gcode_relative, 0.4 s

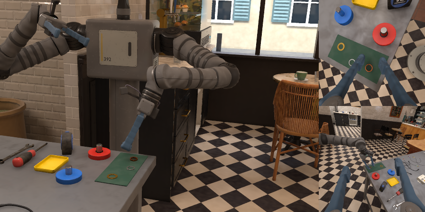R 422 -80 1252, 52 81 -29, 85 -44 29, 124. L 620 193 931, 33 -35 -88, -94 -21 -27, 40. Camera 1719 502 1399, -94 -18 -28, -19 98 3

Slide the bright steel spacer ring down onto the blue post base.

T2 G91 G1 X51.7 Y23.2 Z-1.5 A0.2 B-0.1 C15.7 S39.8
